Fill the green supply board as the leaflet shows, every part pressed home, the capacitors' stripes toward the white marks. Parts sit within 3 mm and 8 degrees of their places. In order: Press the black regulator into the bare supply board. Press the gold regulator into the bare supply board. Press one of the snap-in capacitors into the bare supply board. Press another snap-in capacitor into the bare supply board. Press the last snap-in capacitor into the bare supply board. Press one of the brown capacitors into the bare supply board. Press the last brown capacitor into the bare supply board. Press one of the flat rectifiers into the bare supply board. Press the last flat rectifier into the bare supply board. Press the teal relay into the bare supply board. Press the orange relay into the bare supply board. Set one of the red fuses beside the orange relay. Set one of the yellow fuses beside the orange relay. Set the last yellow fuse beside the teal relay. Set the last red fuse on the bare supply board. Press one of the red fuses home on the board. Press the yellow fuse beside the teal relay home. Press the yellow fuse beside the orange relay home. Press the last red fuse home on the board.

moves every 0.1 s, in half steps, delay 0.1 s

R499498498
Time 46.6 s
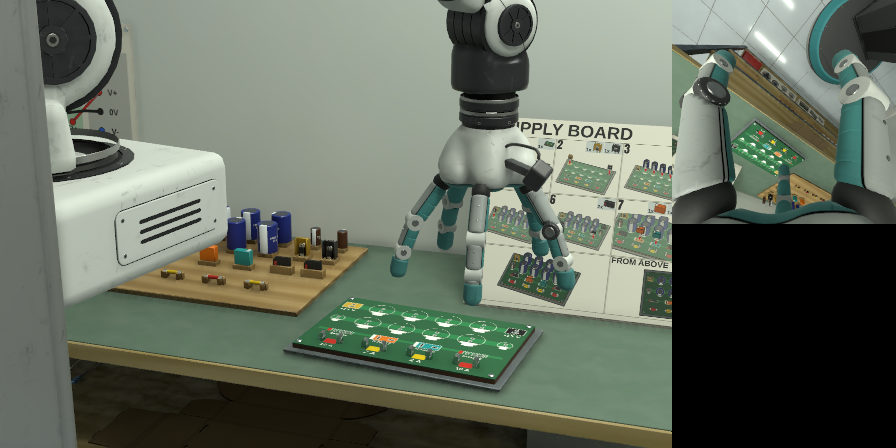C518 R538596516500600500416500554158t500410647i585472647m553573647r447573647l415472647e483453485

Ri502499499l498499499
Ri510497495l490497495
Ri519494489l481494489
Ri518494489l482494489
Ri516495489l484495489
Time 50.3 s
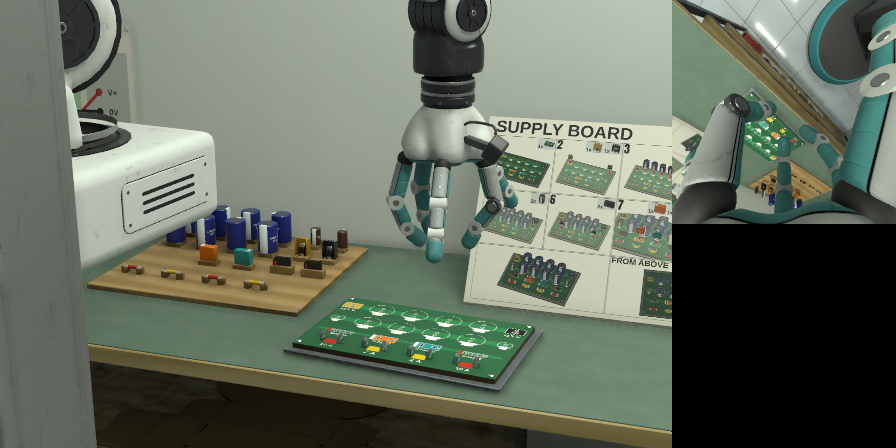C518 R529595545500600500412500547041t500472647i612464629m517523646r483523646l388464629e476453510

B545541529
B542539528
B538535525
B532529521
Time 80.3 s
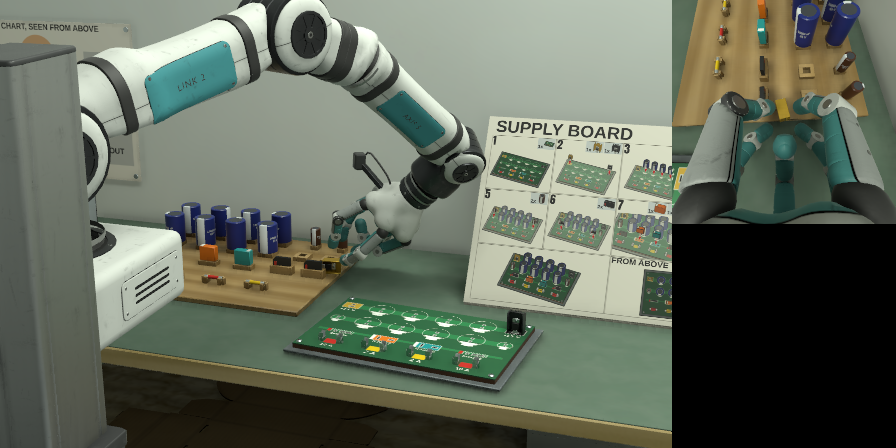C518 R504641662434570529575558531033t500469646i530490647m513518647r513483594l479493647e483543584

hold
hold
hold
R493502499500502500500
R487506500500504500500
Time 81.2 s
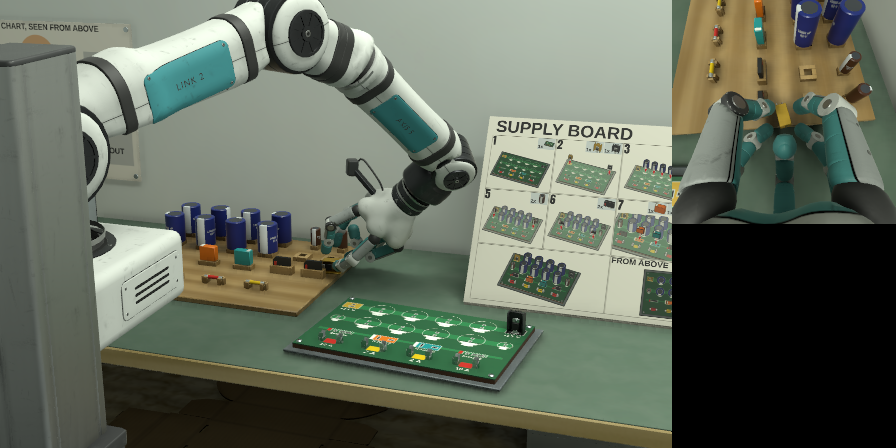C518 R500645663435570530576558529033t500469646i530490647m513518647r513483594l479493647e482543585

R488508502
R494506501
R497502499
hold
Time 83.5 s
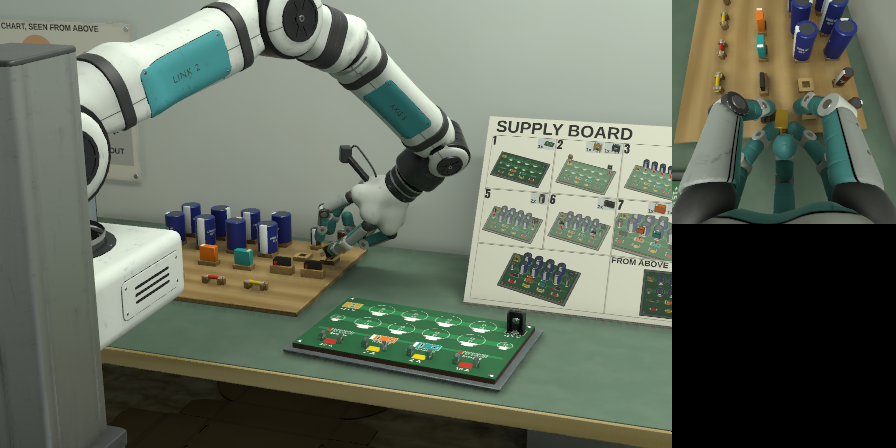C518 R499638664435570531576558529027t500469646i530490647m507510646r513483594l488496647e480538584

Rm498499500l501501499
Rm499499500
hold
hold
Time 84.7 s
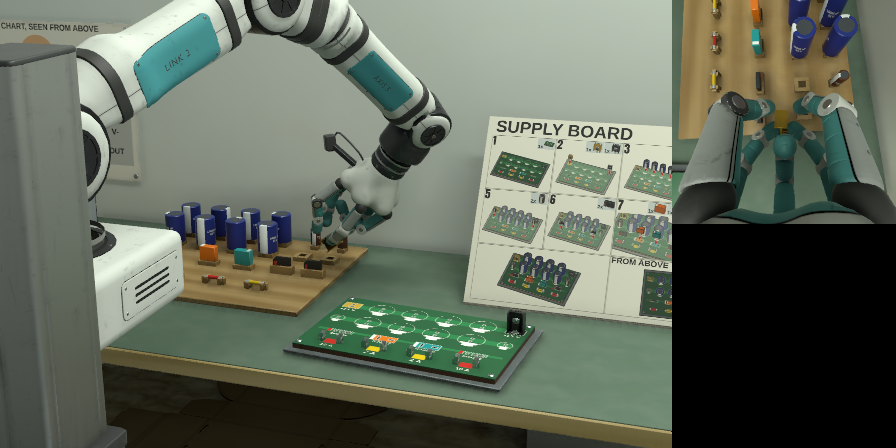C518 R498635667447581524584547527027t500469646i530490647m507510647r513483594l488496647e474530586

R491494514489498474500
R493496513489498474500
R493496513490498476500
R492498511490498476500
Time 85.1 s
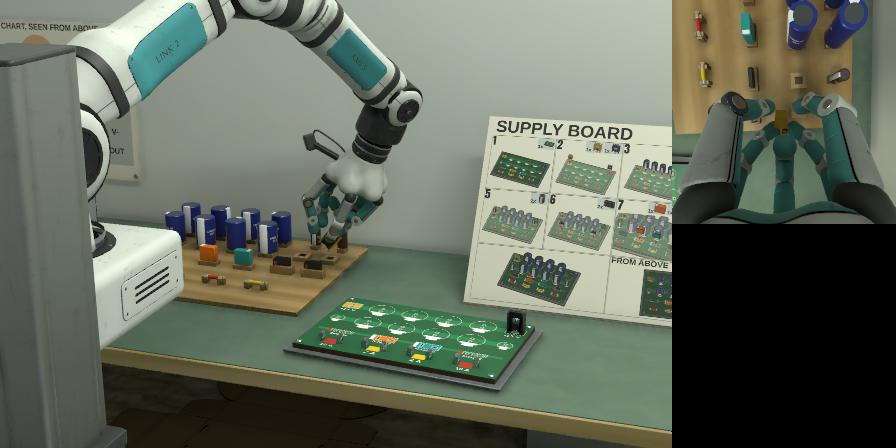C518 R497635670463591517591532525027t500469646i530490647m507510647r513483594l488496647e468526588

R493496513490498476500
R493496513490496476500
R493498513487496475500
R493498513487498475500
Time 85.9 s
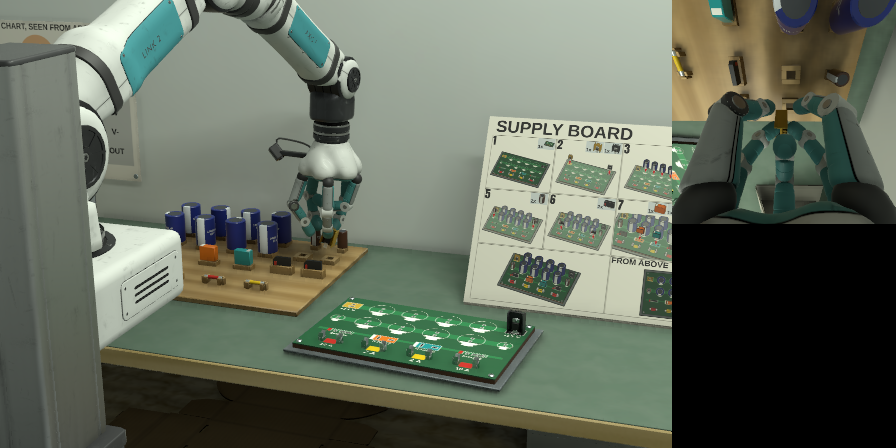C518 R495635675498600499597502526027t500469646i530490647m507510647r513483594l488496647e456525595

R493498513488496477500
R494500510488498477500
R495506507490498480500
R497510506494498488500
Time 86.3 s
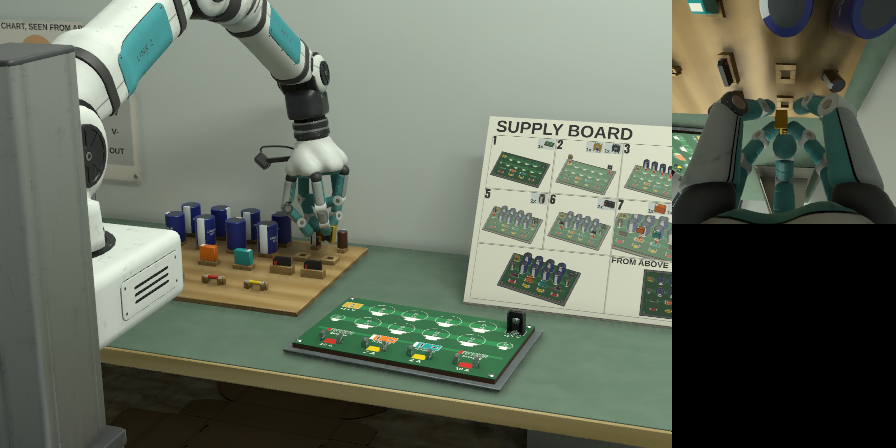C518 R494635678517598489595486529027t500469646i530490647m507510647r513483594l488496647e449529600

R498516501496500493500
R500516500
R501510497
hold
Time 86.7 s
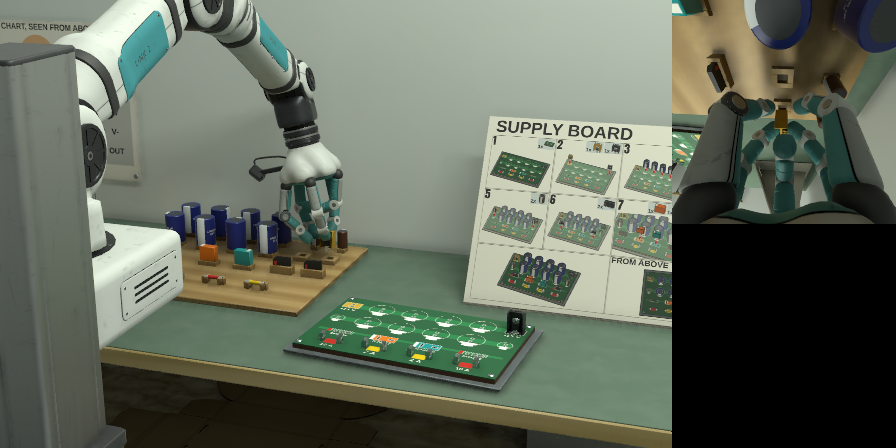C518 R494639679522597487594482529027t500469646i530490647m507510647r513483594l488496647e449532601

hold
hold
R502502495504498498500
R502504495504498495500
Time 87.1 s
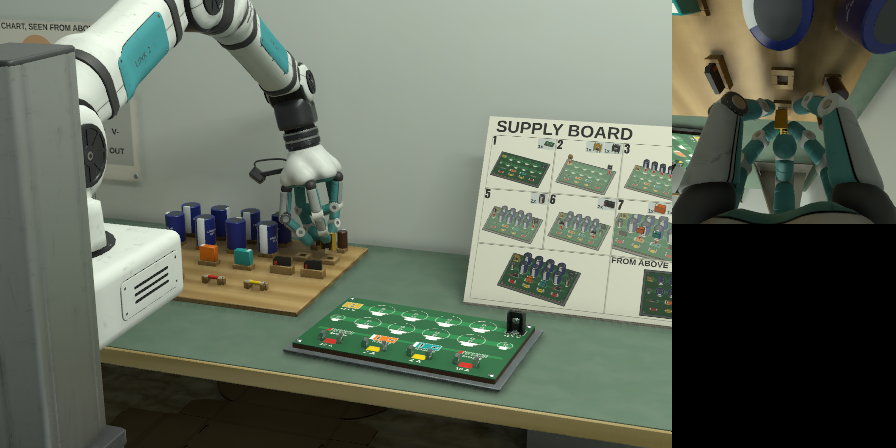C518 R494639679522597487594482529027t500469646i530490647m507510647r513483594l488496647e449532601

R502506495
R501508497502500499500
R502508499
R501506497
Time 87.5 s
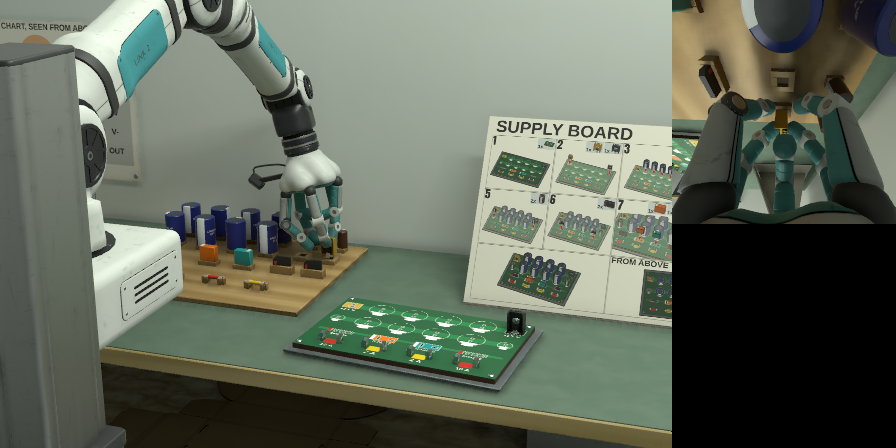C518 R494641679524596490593480530027t500469646i530490647m507510647r513483594l488496647e448531601

R501504497
R501504497
hold
hold
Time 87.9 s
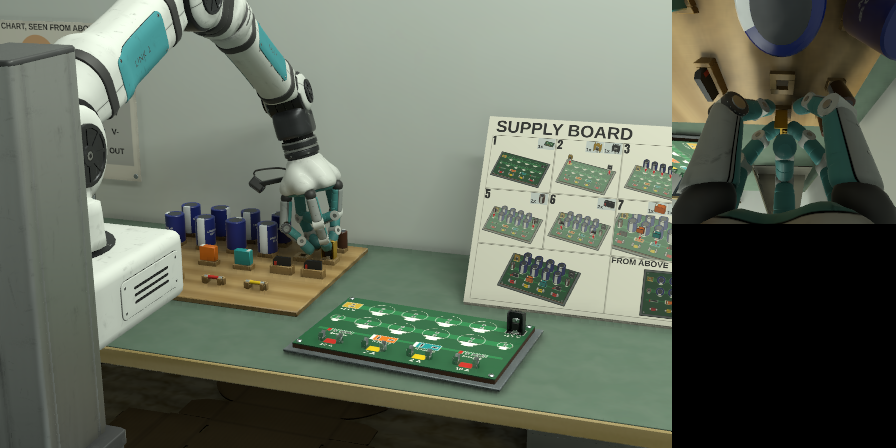C518 R494643679524596489593480530027t500469646i530490647m507510647r513483594l488496647e449532601

hold
Rm507509500l490497500
Rl489497500
Rm507509500l489496500
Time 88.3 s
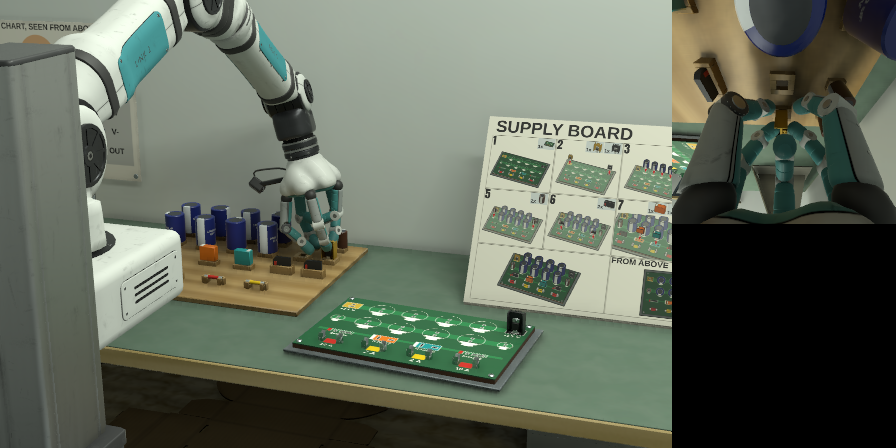C518 R494643679524596490593480530029t500469646i530490647m509512646r513483594l485495646e449532601

Rm503504500l496498500
Rm500500501l501500500
Rm499498500
Rm498498500
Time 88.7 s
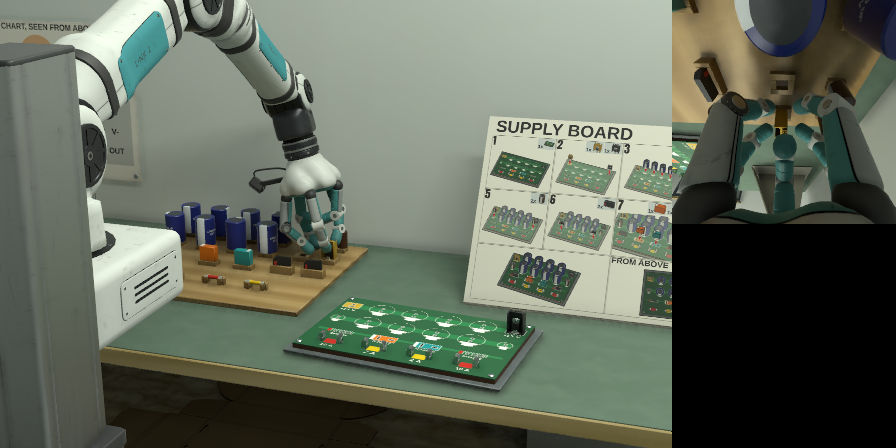C518 R494643679524596490593480530034t500469646i530490647m513518647r513483594l479493647e449532601

hold
hold
R501490497
R499480498
R497470499
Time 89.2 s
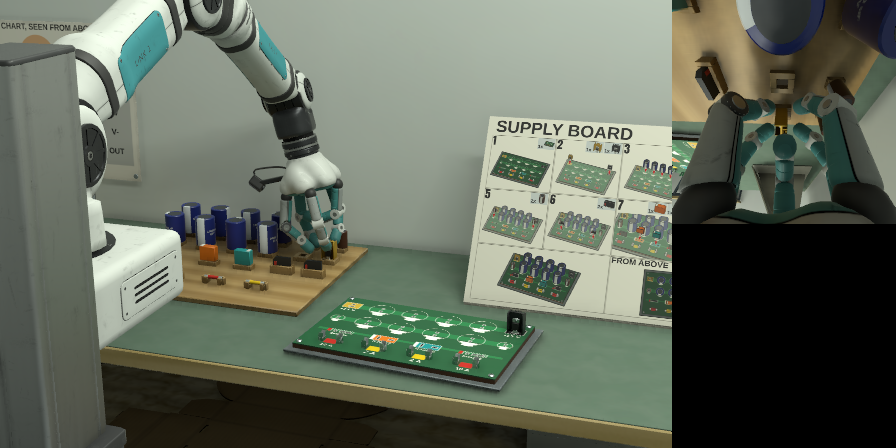C518 R494641679524596490593480530032t500469646i530490647m512516647r513483594l480494646e449531601

R496462500
R496456500
R495456498
R497464499
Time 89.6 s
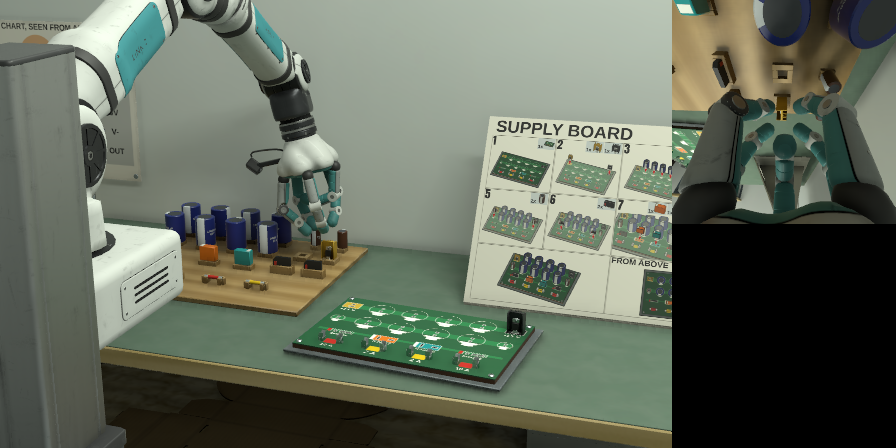C518 R493632679524596490593480530032t500469646i530490647m512516647r513483594l480494646e447526599

R497474499
R499486498
hold
hold
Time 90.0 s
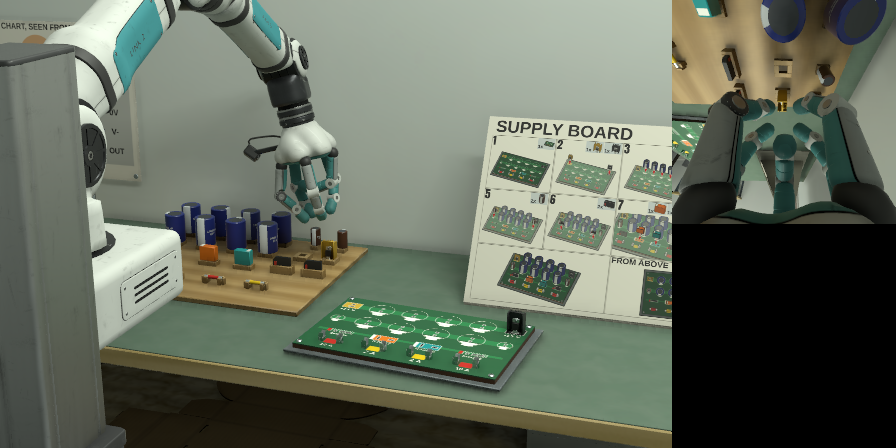C518 R492629679524596490593480530032t500469646i530490647m512516647r513483594l480494646e447525598

hold
hold
hold
R503498496
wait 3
R504488495
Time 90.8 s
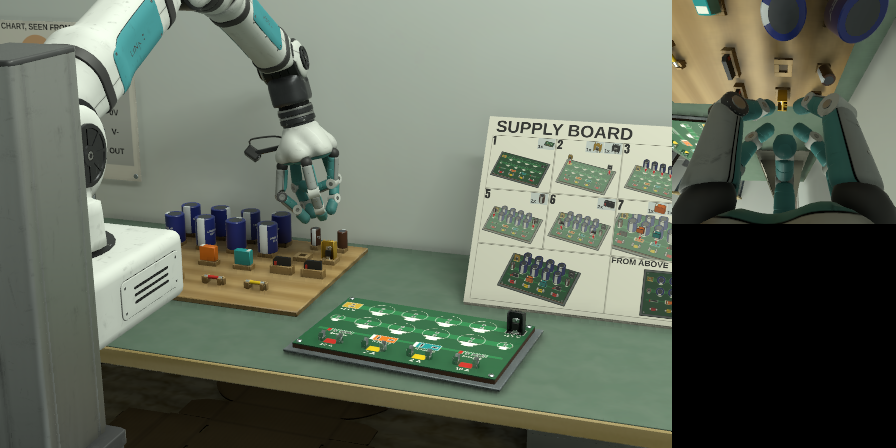C518 R493629679524596490593480530032t500469646i530490647m512516647r513483594l480494646e447525598

R508474494
R518456486
R528446481
R534454478
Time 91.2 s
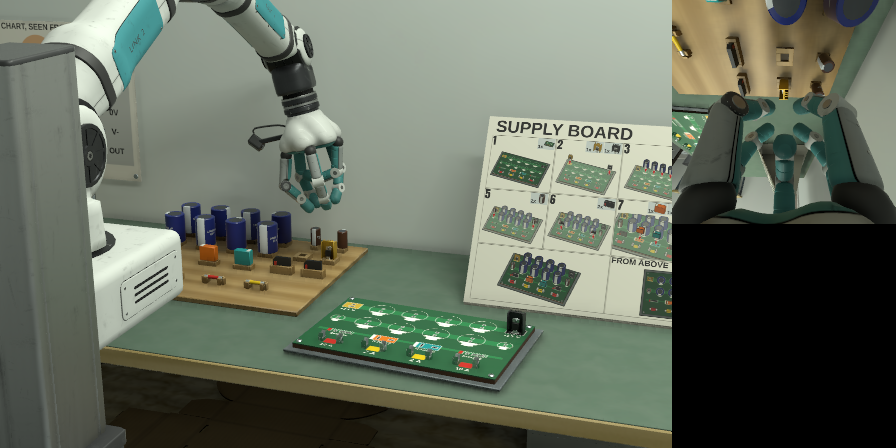C518 R495622678524596490593480530032t500469646i530490647m512516647r513483594l480494646e447522597

R531476477
R521496485
R512504492
R504504495
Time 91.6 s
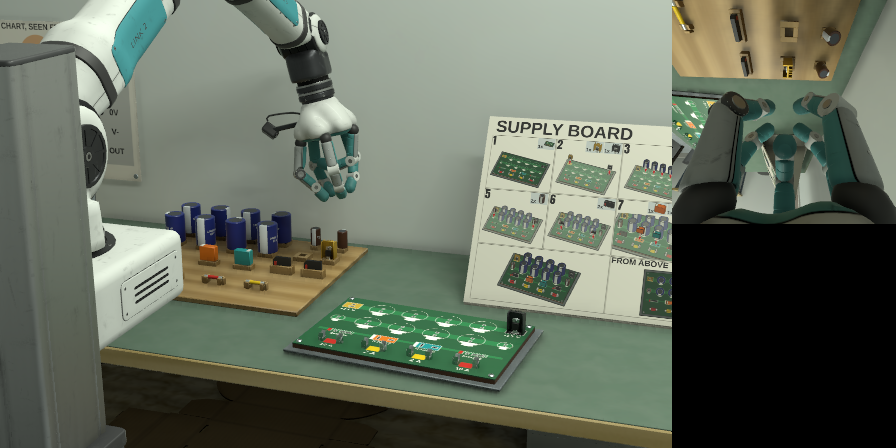C518 R501618674524597490593480530032t500469646i530490647m512516647r513483594l480494646e449518593

hold
hold
hold
Rt500501500i567478494m506507500r481526544l441481503
Rt500498500i575476489m508510500r471538550l408470484
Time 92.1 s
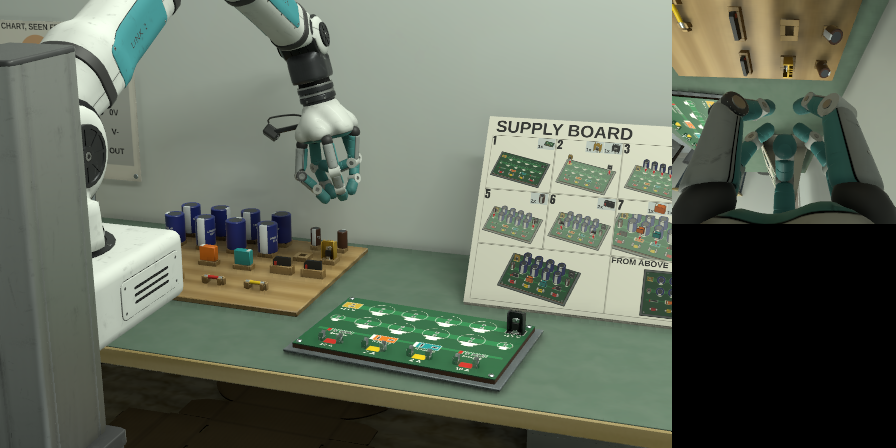C518 R501619674524596490593480530032t500469646i531490647m512516647r513484595l479493647e450519593

Rt500494500m507510500r471538543
Rt500491500m508511500r479527518
Rt500489500i513496491m508511500r485520507
Rt500489500i511496491m508511500r489515503l495498495
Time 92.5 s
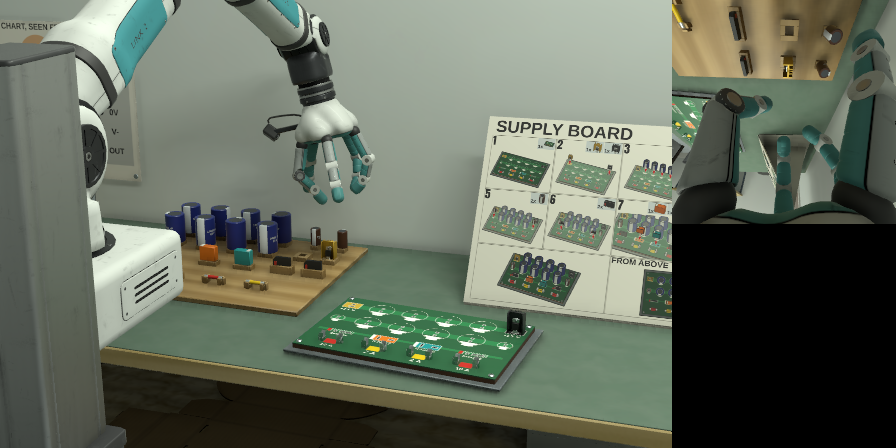C518 R501619674524596490593480530051t500463647i603467637m521528647r484522644l391465633e450519593

Rt500489500m508511500r490515502l497499497
Rt500489500m507510500r490515501
Rt500489500m507510500r491513500l496499497
Rt500488500m507510500r491512500
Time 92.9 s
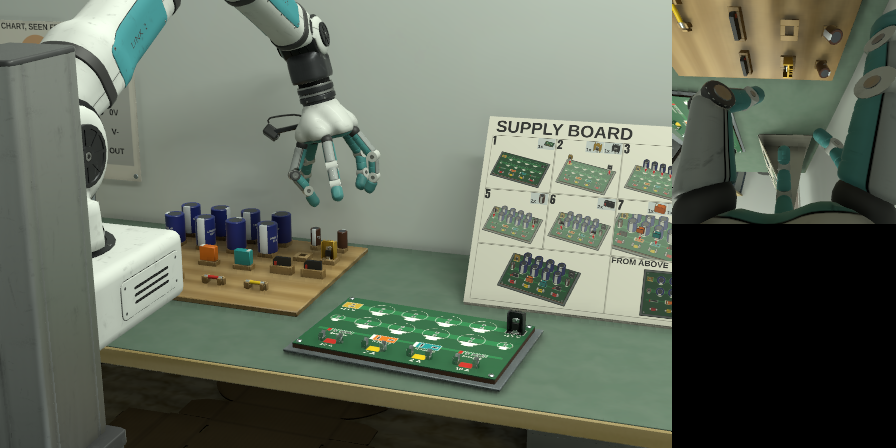C518 R501619674524596490593480530084t500449647i612463630m530541647r471539647l389464631e450519593

Rt500488500m507510500r492511500l498500498
Rt500488500m507510500r492510500
Rt500515500m491487500r510487500
Rt500531500m489485501r511485501
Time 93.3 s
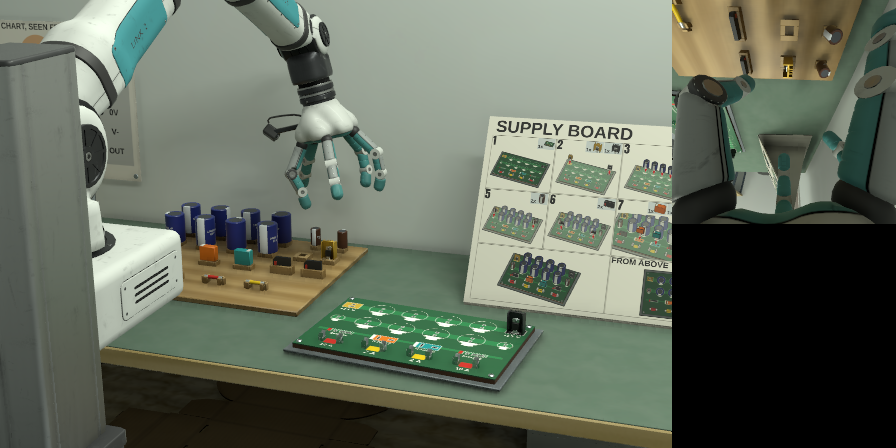C518 R501619674524596490593480530113t500435647i613463629m538552647r462552647l387464629e450519593

Rt500531500m489485501r511485501
Rt500521499m490486500r510486500
Rm490486499r510486499
Rm491488499r509488499
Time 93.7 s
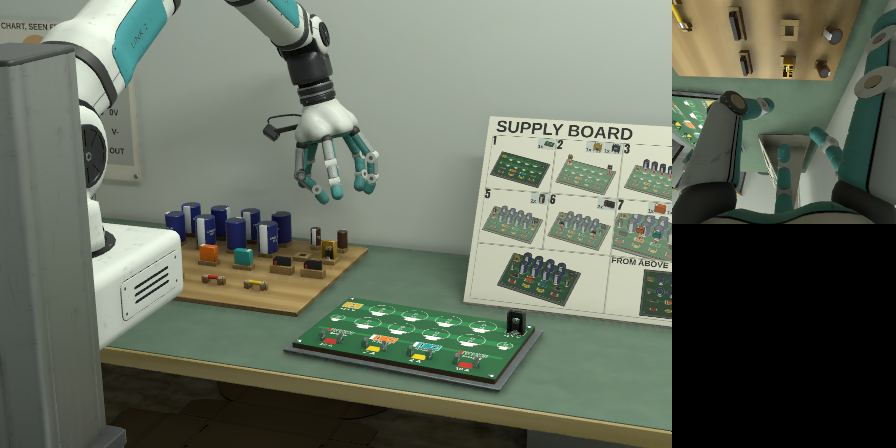C518 R501619674524596490593480530059t500469647i613463629m524533648r476533648l387464629e450519593

Rt500501500
hold
hold
hold
R499494498499494503500t500502500m498498500r502498500
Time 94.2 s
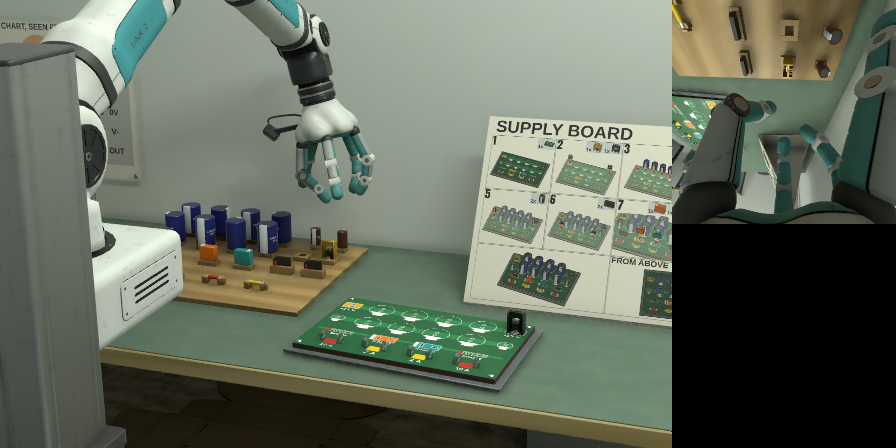C518 R501619674524596490593480530042t500471647i613463629m517523647r483523647l387464629e450519593

R497490499498486505500t500505500m497495500r503495500
R496490502497470511500t500505500m497495500r503495500
R494496505496452518500t500505500m497495500r503495500
R490510507498436521500t500501499m499499499r501499499
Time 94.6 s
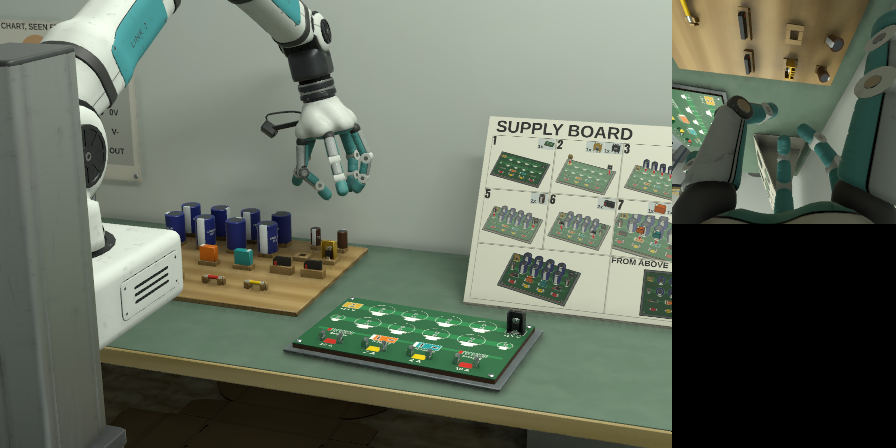C518 R500618675521597491590484541034t500475647i613463629m515520647r485520647l387464629e450518593

R488524508499426523500t500511495i498501502m493491495r507491495l503500502
R487542509501426524500t500501500i501500500m498498500r501498500l500499500
R488558508502432521500t500505498i499500501m497496498r503495498l501500501
R492560506503448514500t500517490i497501503m490487491r510486491l504501503
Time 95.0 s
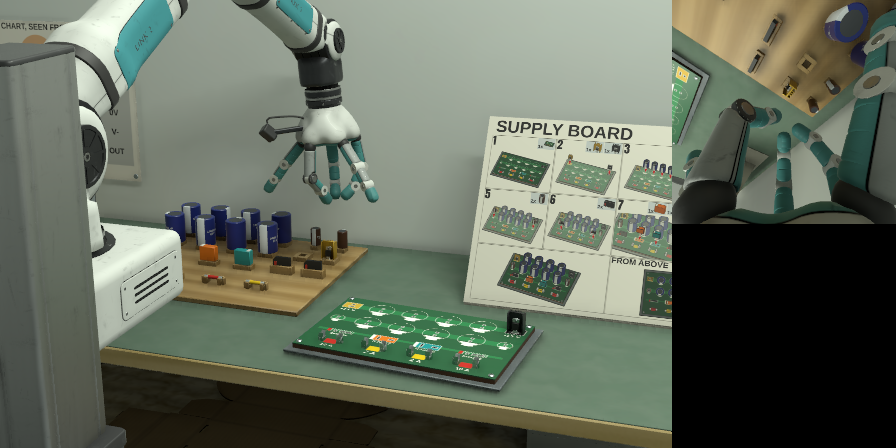C518 R497623677507600497559498581019t500483644i612463630m510514645r490514645l388464630e453521594

R494552501505468509500t500498502i500501500m501502501r499502501l500501500
R497532499503484505500t500501500i501500499m498498499r502498499l500501500
R499514498t500488507i503499497m505508505r495509505l497499497
R499504498
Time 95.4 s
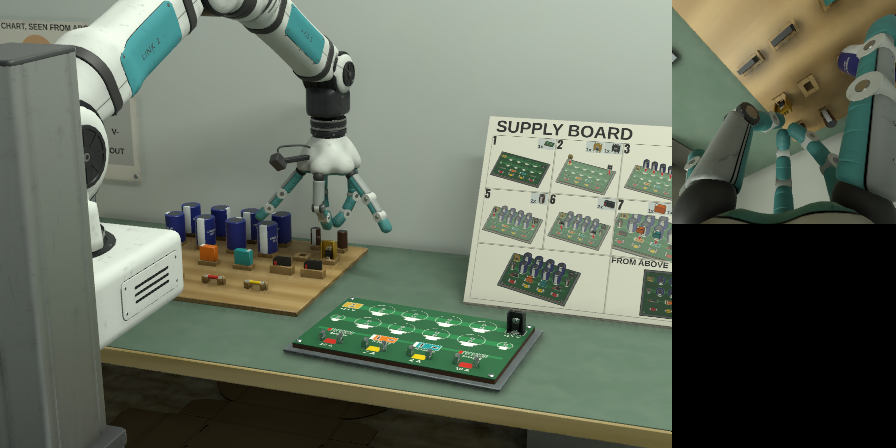C518 R496634678500600500534500594012t500486644i610465632m508511644r492511644l389464631e456527596

hold
R501498497i503499497
hold
R501500497
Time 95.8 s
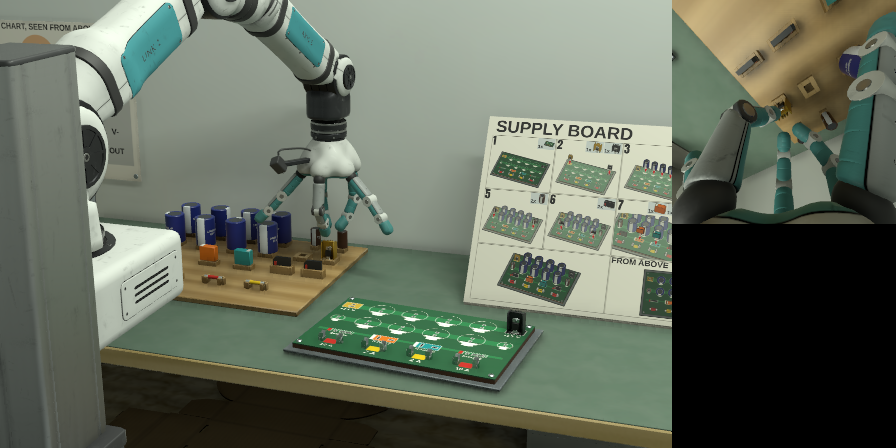C518 R496635678500600500534501594024t500480647i611464631m511516646r488516646l388463629e456527596

R499510498502502499500
R499520498
R499528498500502500500
R501528497
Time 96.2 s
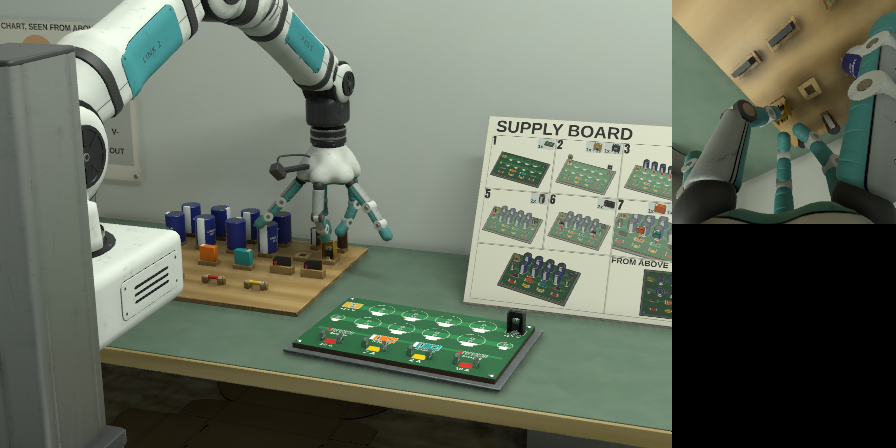C518 R496639678500600500535500594024t500480647i612464630m511516646r488516646l388463629e456528596

R501522497
R501510497
hold
hold
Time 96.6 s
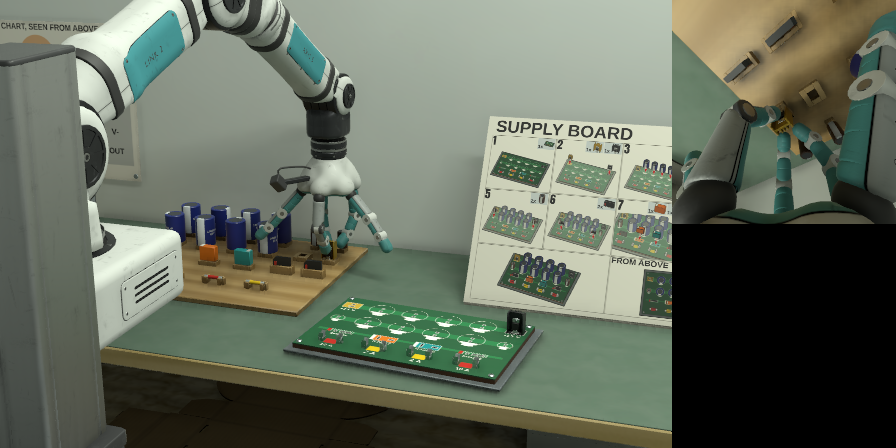C518 R496643678500600500535500594024t500480647i612464630m511516646r488516646l388463629e456531598

hold
Rt500504500i501500499m498498500r502498500
Rt500505500m497496500r503496500
Rt500505500
Rt500505500i502499498m497496500r503496500
Rt500505500m497496500r503496500
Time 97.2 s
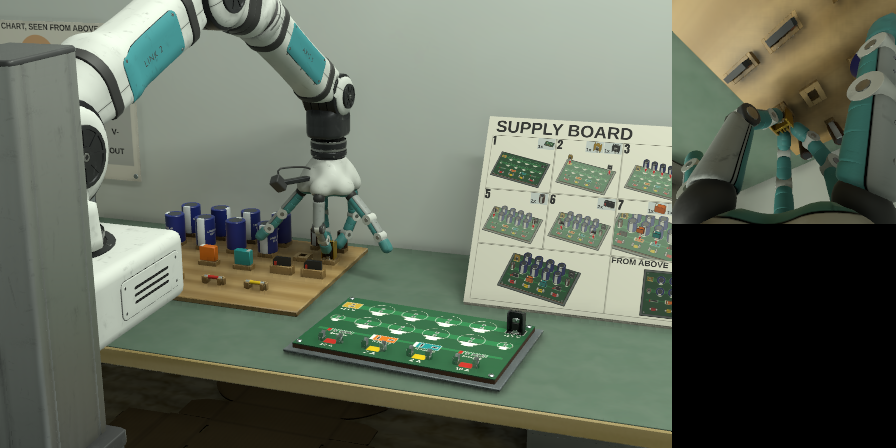C518 R496643678500600500535500594016t500484647i611464631m509513647r491513647l388463629e456531598

Rt500505500m497496500r503496500
Rt500501500m497496500r503495500
Rt500504498m498497498r502497498
Rt500509494i498501502m496494495r504494495l501501502
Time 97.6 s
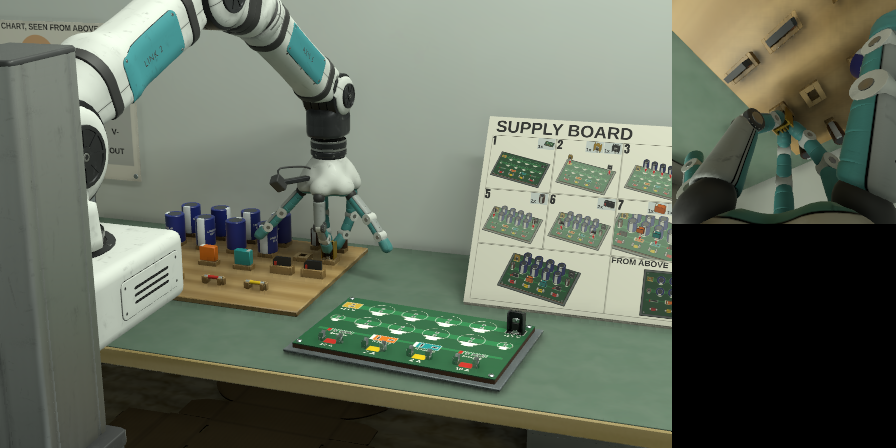C518 R496643678500600500535500594009t500488648i612463630m507510648r493510648l388463629e456531598

Rt500514491i495502505m493491492r507491492l504501504
Rt500515491i492503507m493490493r507491493l506502505
Ri492502506l506502505
Rt500513492i493502505m495490494r505490494l506502505
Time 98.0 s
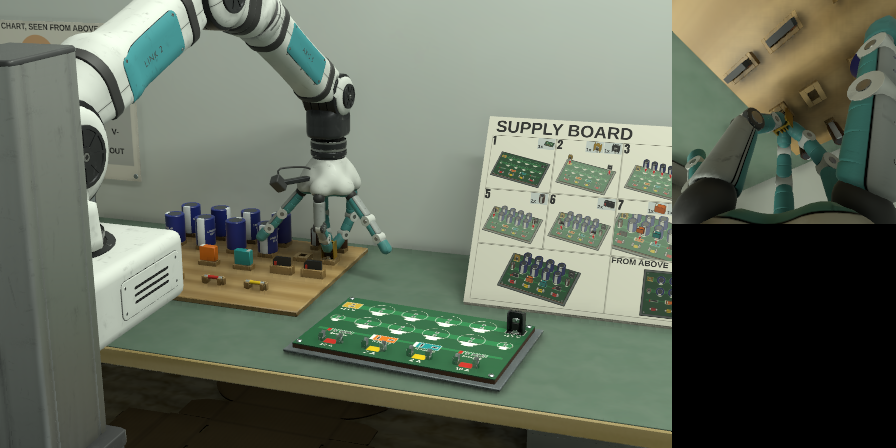C518 R496643678500600500535500594006t500489646i607466635m505509646r495510646l392465633e456531598

Ri494502505m496490494l506502505
Ri494502504l506502505
Ri494502504l506502504
Ri496501502r504490494l506502504
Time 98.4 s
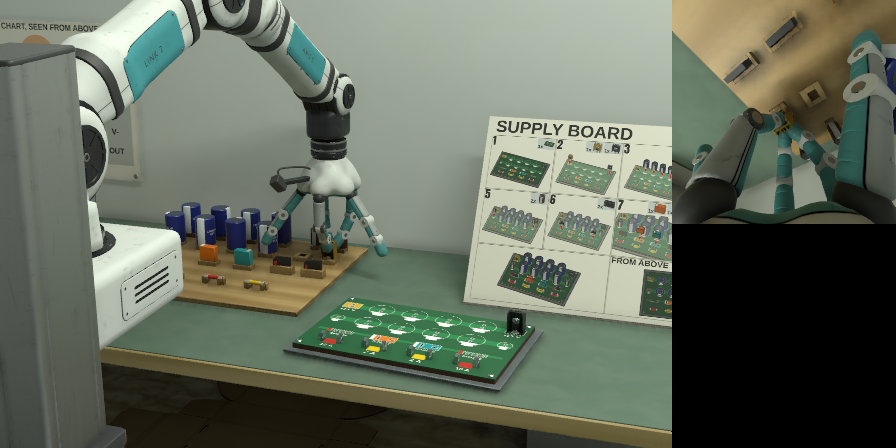C518 R496643678500600500535500594005t500489646i600467640m505509646r495509646l397467638e456531598

R499494498i496501502m497490494l506502504
R499490498i496501502l506502503
R501484497i496501502
R502480495i496501502
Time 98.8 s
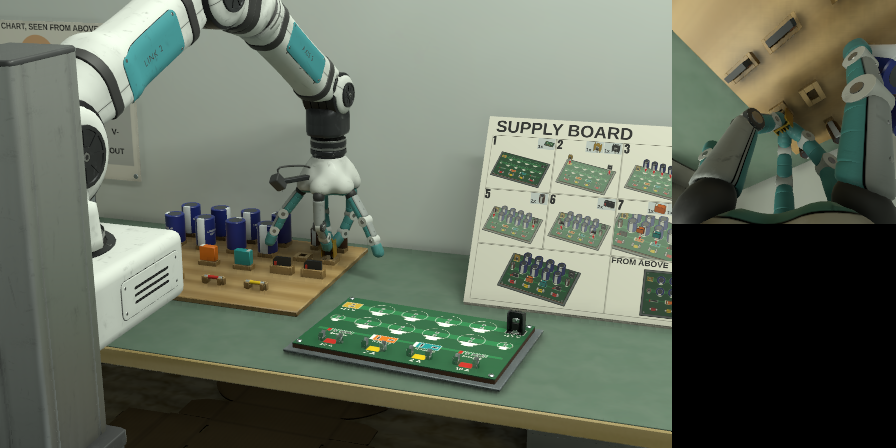C518 R496642678500600500535500594005t500489646i595469643m505509645r494509646l404469642e456530597

R503474492l504501502
R504474473500502500500i497501501
R510480441498502501500
R517486410496504502500
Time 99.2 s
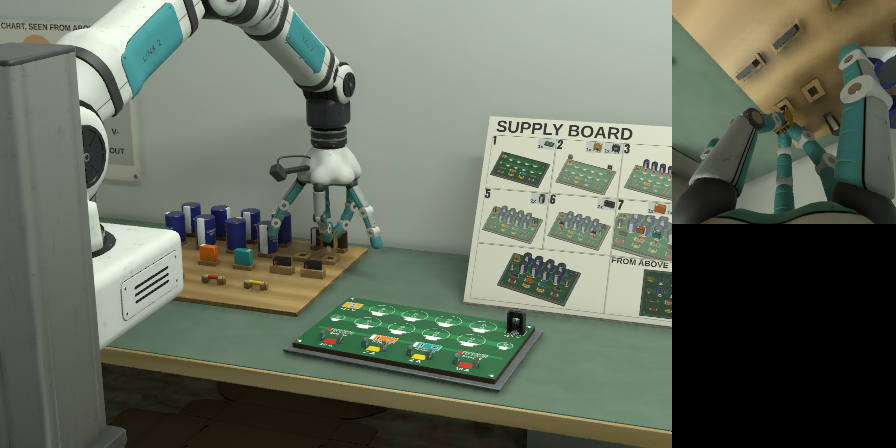C518 R496638676500600500536500593005t500489646i591470644m505509645r494509646l409470644e456526595

R521492388496506502500m498489495r503489494
R522496376496506502500
R522498372495506503500
R522500376494504501500
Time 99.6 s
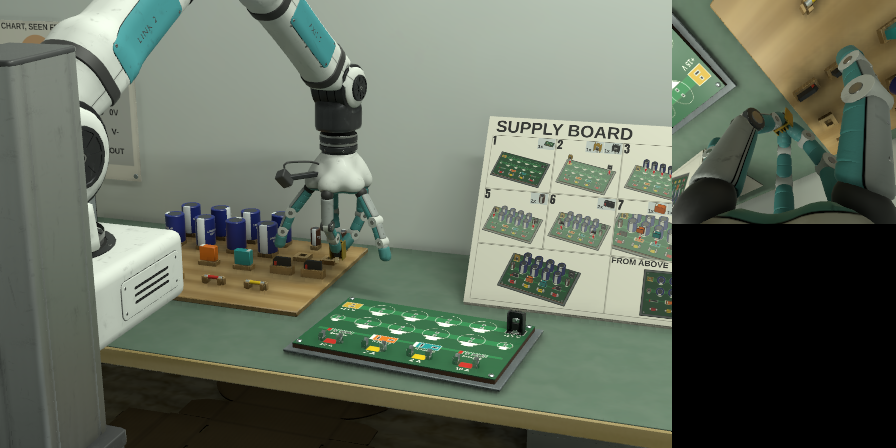C518 R500636653499600498539502592006t500489646i589471645m505509646r494509646l410471645e458512584

R521500383494504501500
R515502407496504502500
R510508441
R507514469
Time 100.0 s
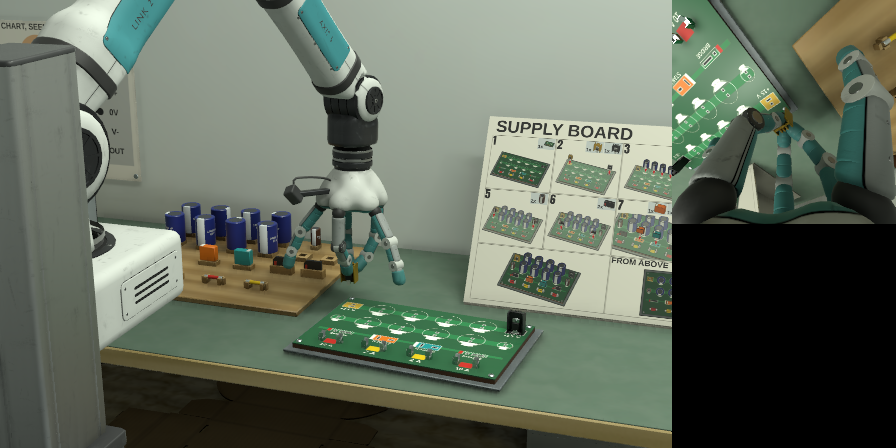C518 R504636629497600495542505591005t500489646i589471645m505509646r494509646l410471645e460504574

R503516487497500499500
R500512496
hold
hold
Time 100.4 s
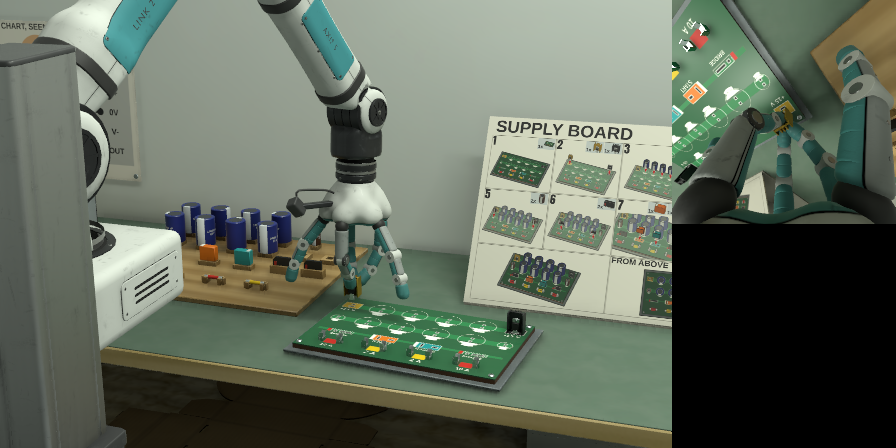C518 R505640625497600494542506590005t500489646i589471645m505509646r494509646l410471645e461504573

Rm499489494r503490495
hold
hold
hold
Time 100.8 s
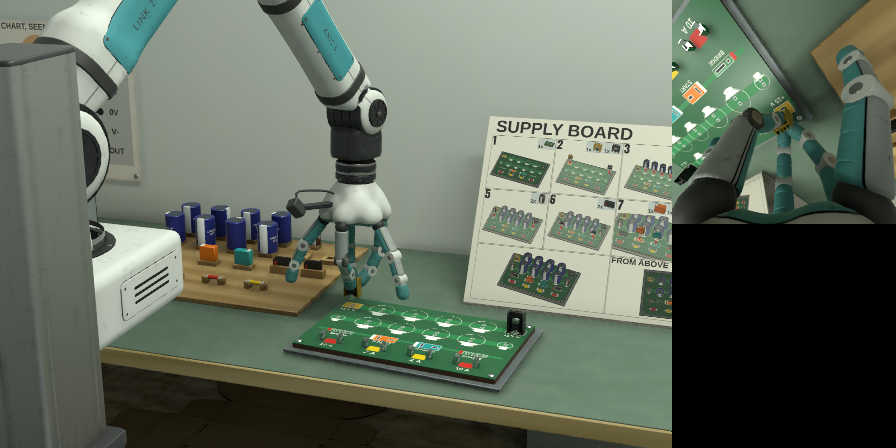C518 R505640625498600494542506590005t500489646i589471645m506508646r494509646l410471645e461504573

R498498501
hold
Rr502490494
hold
hold
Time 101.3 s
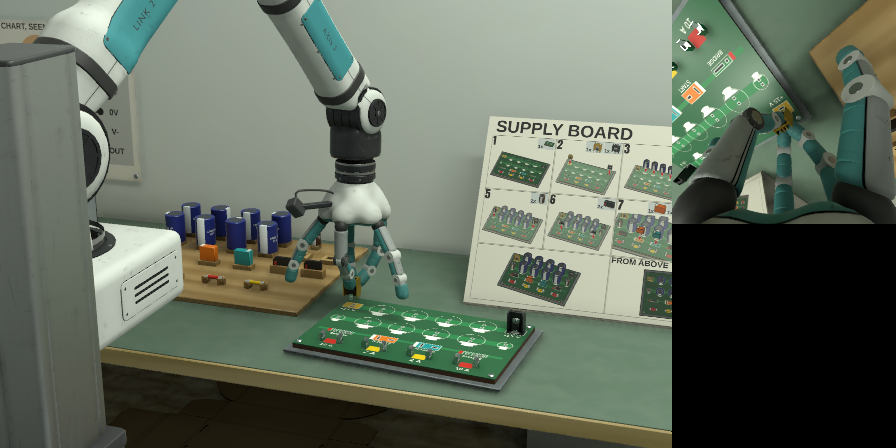C518 R505640625498600494542506590005t500489646i589471645m506508646r494508646l410471645e461504573

R501502497502504499500
R501506497501508497500
R501508497
R499506498
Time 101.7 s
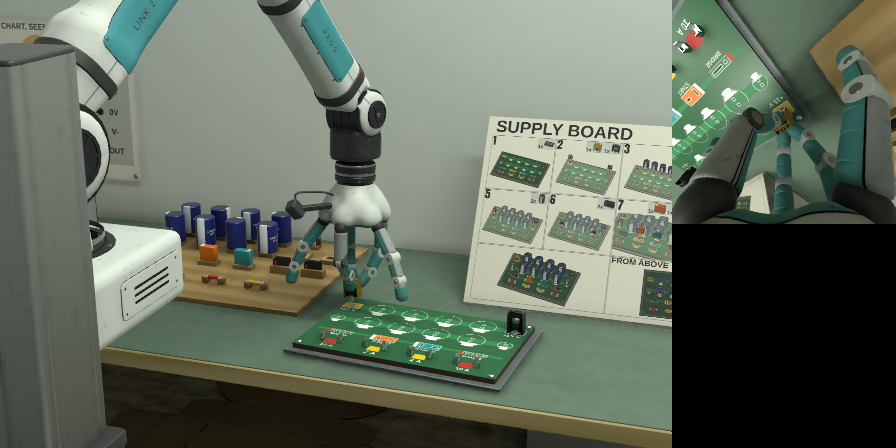C518 R505641625498600494545506589005t500489646i589471645m506508646r494508645l410471645e461505574

R499504498
R499504498
R499508498
R499512498
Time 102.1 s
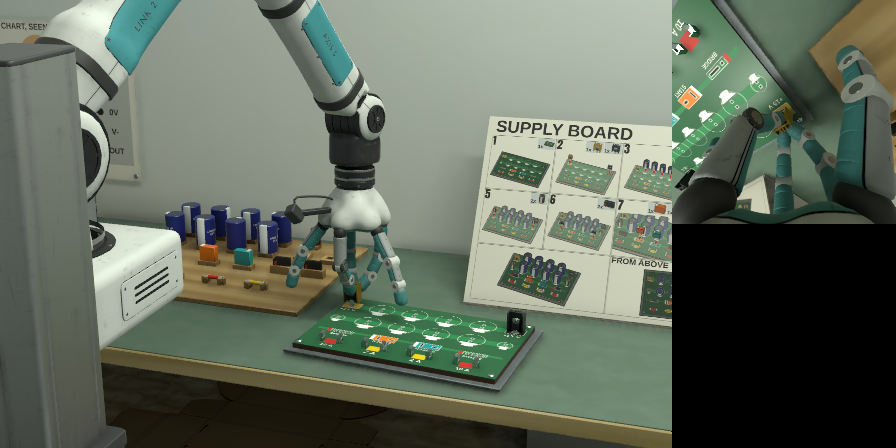C518 R505642625499600494546506589005t500489646i589471645m506508646r494508645l410471645e462505574

R499518498
R499526498
R501528497t500514491r501490495
R499528498t500513493m493491494r506491494
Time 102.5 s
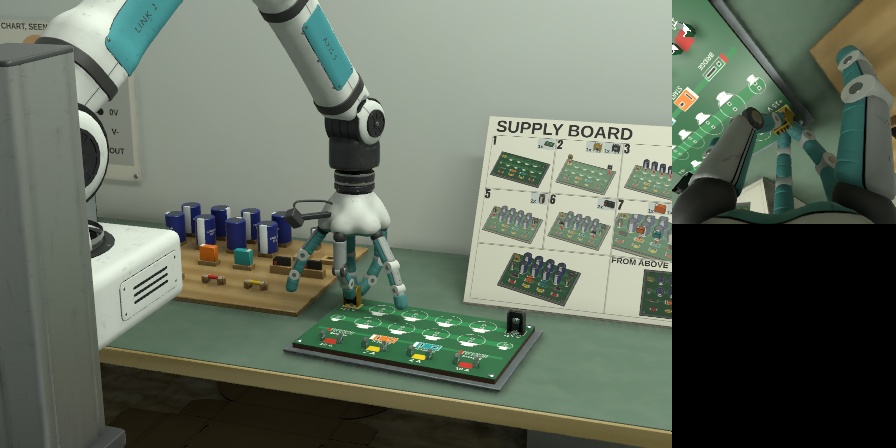C518 R505644625499600494546506589005t500490645i589471645m506509646r494509646l410471645e462507575

hold
R499528498
hold
hold
R499518498
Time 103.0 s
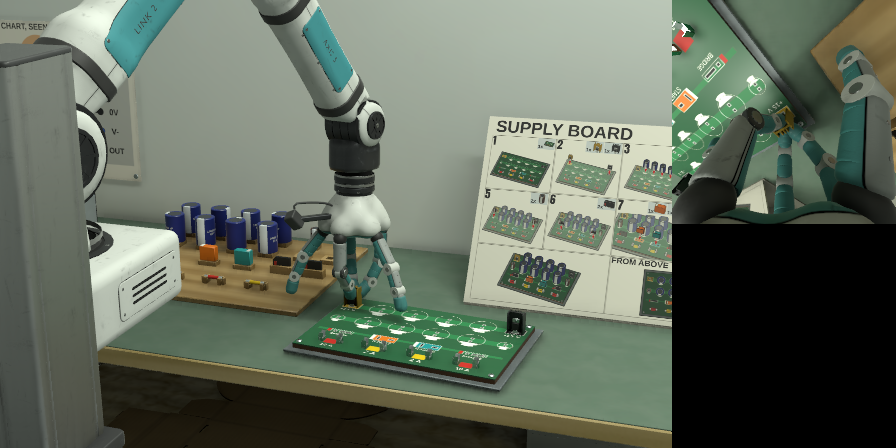C518 R505644625499600494546506589005t500491644i589471645m505510646r494510646l410471645e463507576

R500508500
R499502498
R499496498
R499496498
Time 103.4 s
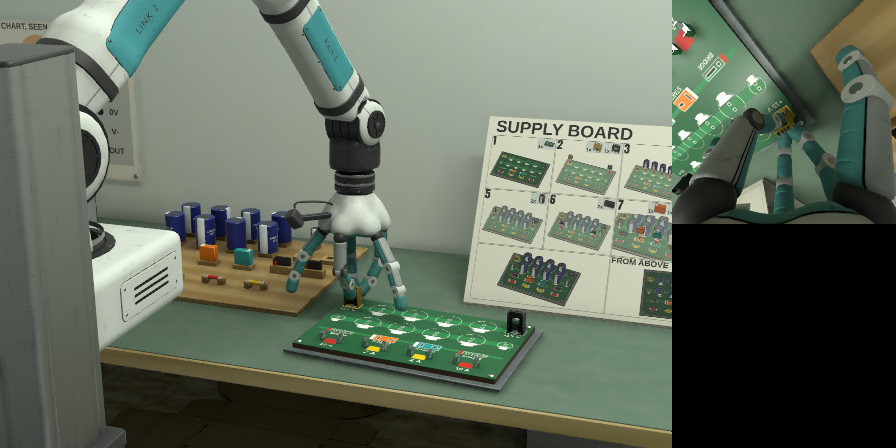C518 R505644625498600494546506589006t500490646i589471645m505510646r494510646l410471645e462507575

R499496498502500499500
hold
hold
R499500498t500507496m498495497r503495497
R499502498t500500499m500499500r500499500
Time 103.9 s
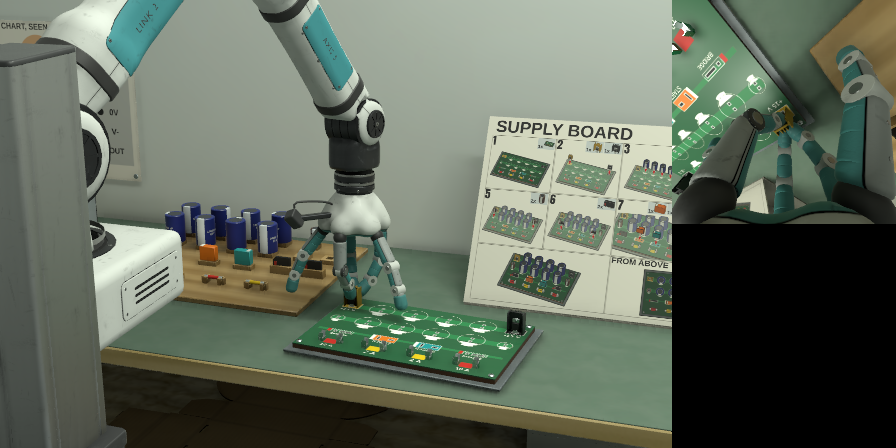C518 R505644625499600495546505589006t500490646i589471645m505510646r494510646l410471645e462506575

Rt500499500m500501500r499500500
Rt500499500m500501500r499501500
Rt500499500m501501499
Rt500499500r499501499
R501494497t500494500i502500499m503503499r498503499l498500499
R501484497t500492500i511496494m503504500r497504500l488496493
R499464498i513496492m503503501l485495491
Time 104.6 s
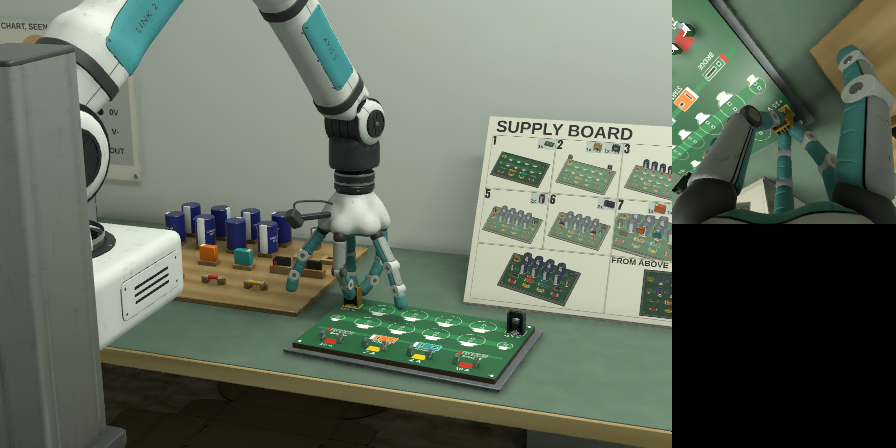C518 R505643625499600495546505589014t500485646i590471644m508513646r492513646l410471645e462506575

R499452498t500497501i513496492m503502501r498502501l485495490
R499460498i512496492l488496491
R499476498i509497493l491497493
R499488498t500501500i508498494l494498495
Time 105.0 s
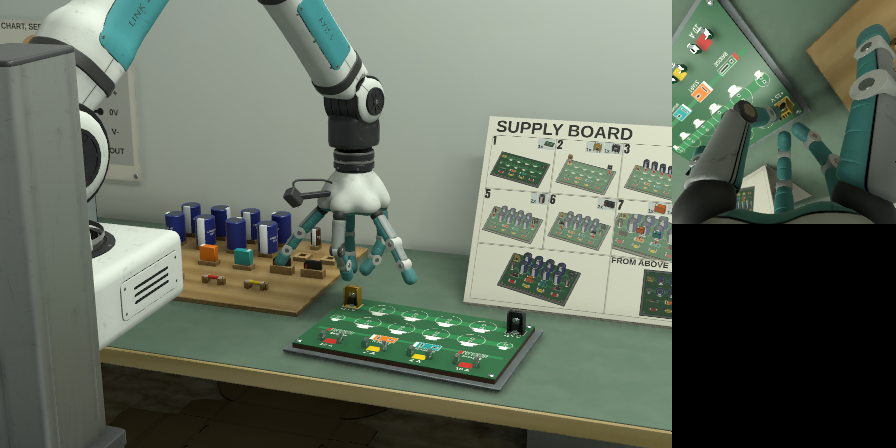C518 R505635625499600495546505589022t500480647i607465634m511515647r489515646l392465634e459502572

Ri504499496l497499497
Rl498500498
hold
Rt500499500l499500499
Rt500490504i500500499m506508504r493508504l503501503
